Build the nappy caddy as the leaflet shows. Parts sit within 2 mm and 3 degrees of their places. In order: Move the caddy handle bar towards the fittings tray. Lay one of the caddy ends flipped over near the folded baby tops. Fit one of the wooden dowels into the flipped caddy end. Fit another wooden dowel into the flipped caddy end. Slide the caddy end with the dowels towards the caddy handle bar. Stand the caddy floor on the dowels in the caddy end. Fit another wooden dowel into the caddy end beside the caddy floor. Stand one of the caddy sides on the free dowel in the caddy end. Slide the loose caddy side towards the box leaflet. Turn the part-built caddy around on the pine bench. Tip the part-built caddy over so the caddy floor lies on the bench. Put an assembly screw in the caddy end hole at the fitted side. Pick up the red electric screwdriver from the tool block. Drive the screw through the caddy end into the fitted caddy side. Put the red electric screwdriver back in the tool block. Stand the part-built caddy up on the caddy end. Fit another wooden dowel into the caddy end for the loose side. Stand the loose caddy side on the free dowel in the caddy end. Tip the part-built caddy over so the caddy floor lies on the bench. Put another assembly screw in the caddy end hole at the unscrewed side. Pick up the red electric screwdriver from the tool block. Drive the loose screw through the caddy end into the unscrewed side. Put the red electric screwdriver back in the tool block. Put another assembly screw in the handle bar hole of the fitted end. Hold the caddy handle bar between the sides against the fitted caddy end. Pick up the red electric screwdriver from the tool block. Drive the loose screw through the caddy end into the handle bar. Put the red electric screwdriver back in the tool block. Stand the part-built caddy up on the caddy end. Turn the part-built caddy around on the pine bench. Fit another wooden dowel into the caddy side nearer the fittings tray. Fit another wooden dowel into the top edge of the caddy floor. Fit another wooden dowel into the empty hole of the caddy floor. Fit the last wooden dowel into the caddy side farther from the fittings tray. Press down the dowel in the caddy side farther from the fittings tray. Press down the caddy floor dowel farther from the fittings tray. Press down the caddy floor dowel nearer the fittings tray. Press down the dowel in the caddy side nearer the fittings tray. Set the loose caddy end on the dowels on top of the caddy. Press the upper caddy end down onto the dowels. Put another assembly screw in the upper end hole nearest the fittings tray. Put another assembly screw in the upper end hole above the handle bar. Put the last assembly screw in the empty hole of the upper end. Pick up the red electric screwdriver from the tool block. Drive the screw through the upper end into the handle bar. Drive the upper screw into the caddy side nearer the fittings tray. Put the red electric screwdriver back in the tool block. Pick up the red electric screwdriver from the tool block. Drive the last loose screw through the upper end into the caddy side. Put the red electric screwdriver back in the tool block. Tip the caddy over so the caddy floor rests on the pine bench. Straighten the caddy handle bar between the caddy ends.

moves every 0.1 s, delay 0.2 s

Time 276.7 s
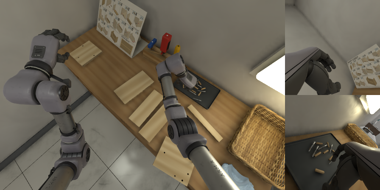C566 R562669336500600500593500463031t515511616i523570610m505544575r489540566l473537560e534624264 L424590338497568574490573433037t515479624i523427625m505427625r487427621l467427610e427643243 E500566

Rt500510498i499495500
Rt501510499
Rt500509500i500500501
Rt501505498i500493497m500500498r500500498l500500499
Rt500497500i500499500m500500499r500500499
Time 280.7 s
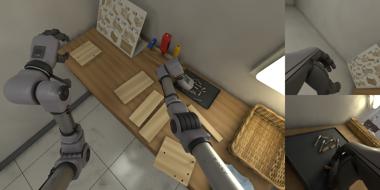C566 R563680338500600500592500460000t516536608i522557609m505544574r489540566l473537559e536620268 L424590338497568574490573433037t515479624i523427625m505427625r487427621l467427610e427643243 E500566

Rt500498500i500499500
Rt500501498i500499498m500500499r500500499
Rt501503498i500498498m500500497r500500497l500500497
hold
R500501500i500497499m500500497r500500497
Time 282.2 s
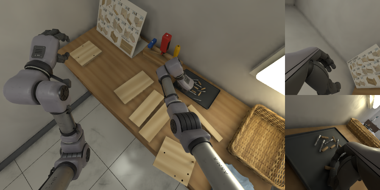C566 R564680338500600499592500460000t515537607i521554609m505544565r488541558l473539553e536620268 L424590338497568574490573433037t515479624i523427625m505427625r487427621l467427610e427643243 E500566

R500488500
R500481500
R500477500
R499483500
hold
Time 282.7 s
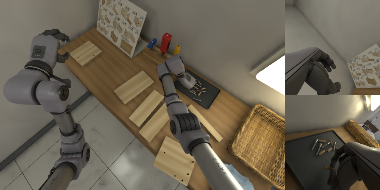C566 R564672338500600500592500460000t515537607i521554609m505544565r488542557l472539552e536621267 L424590338497568574490573433037t515479624i523427625m505427625r487427621l467427610e427643243 E500566

R500500500
hold
hold
R502498502500499500500
R511490508502493497500
R521480515504486494500
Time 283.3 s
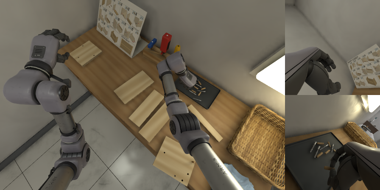C566 R564670338500600499592500461000t515537607i521554609m505544565r488542557l472539552e536621267 L424590338497568574490573433037t515479624i523427625m505427625r487427621l467427610e427643243 E500566

R528470519506479491500
R531464519507475488500
R528462516507474487500
R525460514507472487500
R521460511507472487500
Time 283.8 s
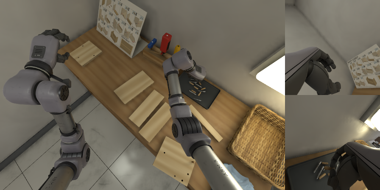C566 R577655347514598511599486495000t515537607i521554609m505544565r488542557l472539552e539626263 L424590338497568574490573432037t515479624i523427625m505427625r487427621l467427610e427643243 E500566

R519460508508472487500
R514462504508473487500
R510461502507473487500
R506461499507473487500
R503461496507473488500
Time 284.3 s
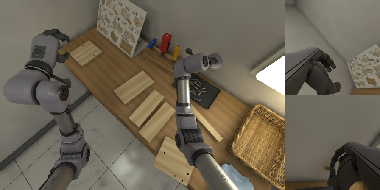C566 R586634351525591533585463538000t515537607i521554609m505544565r488542557l472539552e544636254 L424590338497568574490573432037t515479624i523427625m505427625r487427621l467427610e427643243 E500566

R499462493507473488500
R495463491507473488500
R492463488507473488500
R489462485507473488500
R485462482507474488500
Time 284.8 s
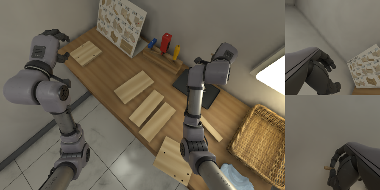C566 R585614349523580555548442565000t515537607i521554609m505544565r488542557l472539552e550642245 L424590338497568574490573432037t515479624i523427625m505427625r487427621l467427610e427643243 E500566

R482462480507474488500t502503499i500496498
R480465479506475489500
R479469480505477491500
R481477482504482493500
R484483485503487495500
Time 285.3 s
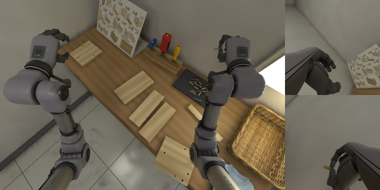C566 R575595339511570571504428570000t516536608i521553609m505544565r488542557l472539552e561643241 L424590338497568574490573432037t515479624i523427625m505427625r487427621l467427610e427643243 E500566

R490492492501493497500
hold
hold
hold
hold
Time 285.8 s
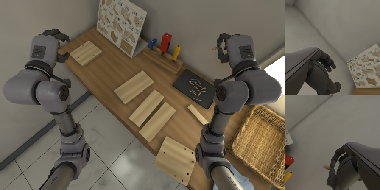C566 R571590336506567574492427567000t516536608i521553609m505544565r488542557l472539552e564643241 L424590338497568574490573433037t515479624i523427625m505427625r487427621l467427610e427643243 E500566

hold
B498501500
B492505501
B483510502
R499501498 B473516503
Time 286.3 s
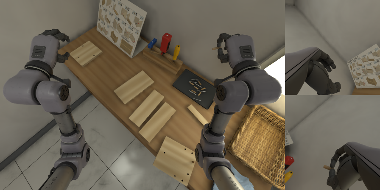C566 R571590336506567574492427567000t516536608i521553609m505544565r488542557l472539552e564643240 L424590339497568574490573433037t515479624i523427625m505427625r487427621l467427610e427643243 E500566

B465522504
Rt500504499 B458527505
B451530506
B446533507
B443535508
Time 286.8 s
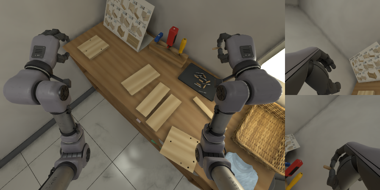C566 R571590336506567574492427567000t516537608i521554609m505544565r488542557l472539552e564643240 L424590338497568574490573433037t515479624i523427625m505427625r487427621l467427610e427643243 E500566

B439537508
B438538508
B438538507
B441536507
B444534507
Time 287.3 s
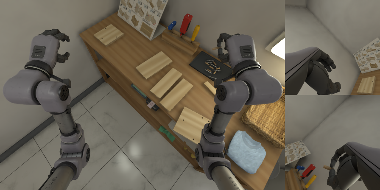C566 R571590336506567574492427568000t516537608i521554609m505544565r488542557l472539552e564643241 L424591338497568574490573432037t515479624i523427625m505427625r487427621l467427610e427643244 E500566

B449531507
B455528506
B463523504
B471518503
B479513503
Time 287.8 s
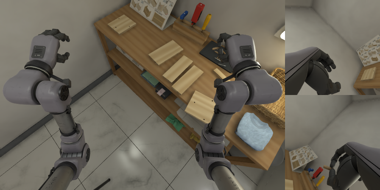C566 R571590335506567574492427568000t516537608i521554609m505544565r488542557l472539552e564643241 L424590338497568574490573432037t515479624i523427625m505427625r487427621l467427610e427643244 E500566

B488507502
hold
hold
hold
hold
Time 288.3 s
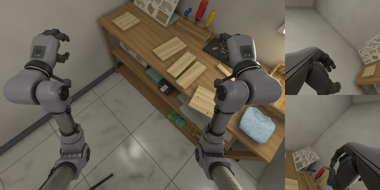C566 R571590336506567574492427567000t516537608i521554609m505544565r488542557l472539552e564643241 L424590338497568574490573433037t515479624i523427625m505427625r487427621l467427610e427643243 E500566

hold
hold
hold
R506512493499500496500
R513525485498500491500
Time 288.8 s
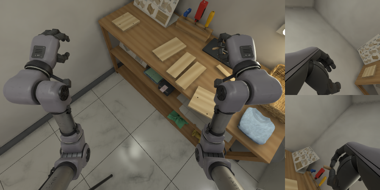C566 R571590336506567574492427568000t516537608i521554609m505544565r488542557l472539552e564643241 L424590338497568574490573433037t515479624i523427625m505427625r487427621l467427610e427643243 E500566

R520538477496501486500
R523543473496501483500
R523545472496500483500
R523545472495500483500
R524544473495501483500
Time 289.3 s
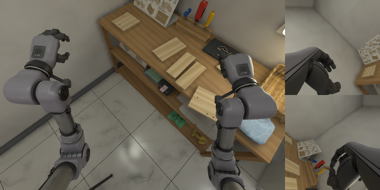C566 R580608324522568570476435572000t516537608i521554609m505544565r488542557l472539552e580647216 L424590338497568574490573433037t515479624i523427625m505427625r487427621l467427610e427643243 E500566

R524545473496501483500
R524546473496501483500
R524546473495501483500
R523544474495501484500t499503499
R523542475496500484500
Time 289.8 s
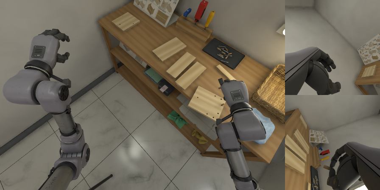C566 R593631310544564563460451577000t516537608i521554609m505544565r488542557l472539552e597639187 L424590338497568574490573432037t515479624i523427625m505427625r487427621l467427610e427643243 E500566

R521539476496500485500
R518534479497500487500
R515530483497501489500
R513526485497501491500
R510518489498500493500
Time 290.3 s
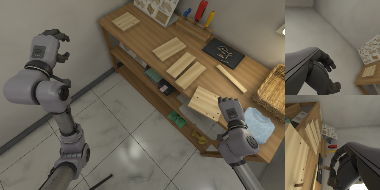C566 R604650298559556559450467580000t515537608i521554609m505544565r488542557l472539552e606627172 L424590338497568574490573432037t515479624i523427625m505427625r487427621l467427610e427643243 E500566

R508514492499500495500
R504507496
hold
hold
hold
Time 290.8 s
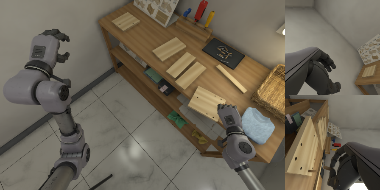C566 R607656294563552558449473581000t515537608i521554609m505544565r488542557l472539552e609624170 L424590338497568574490573433037t515479624i523427625m505427625r487427621l467427610e427643243 E500566

hold
hold
hold
R501499501
hold
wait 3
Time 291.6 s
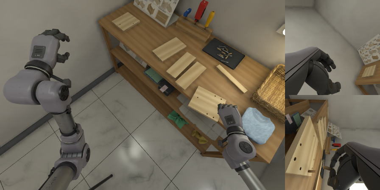C566 R607655295563552558449472581000t515537608i521554609m505544565r488542557l472539552e609623170 L424590338497568574490573433037t515479624i523427625m505427625r487427621l467427610e427643243 E500566

R500503500502500496500
R500505500504499492500
R499509500507499488500
R499510500508499486500t501504498
R500512500508499486500
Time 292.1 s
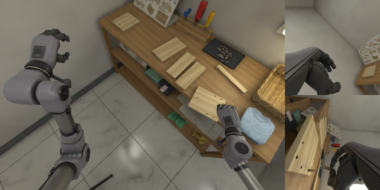C566 R607657295567543560445474579000t515537608i521554609m505544565r488542557l472539552e607625170 L424590338497568574490573432037t515479624i523427625m505427625r487427621l467427610e427643243 E500566

R500512500508498486500
R500514500508498487500
R499517499506498489500
R499518499503499494500
R499517499
